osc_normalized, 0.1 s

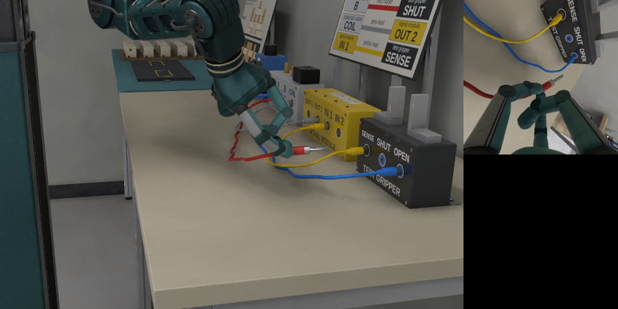R 340 -260 903, 61 -25 -75, 23 -85 47, 12, tips 0 -6 147, -19 -11 99, -14 8 152. Base. Camera 65 -1067 1145, 21 93 -29, 98 -22 1

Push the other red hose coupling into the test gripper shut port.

[0.044, -0.002, -0.024, 0.006, 0.035, 0.137, 1.00, 0.000, 0.000, 0.000, 0.000, 0.000, 0.000, 0.000, 0.000, 0.000, 0.000, 0.000, 0.000]
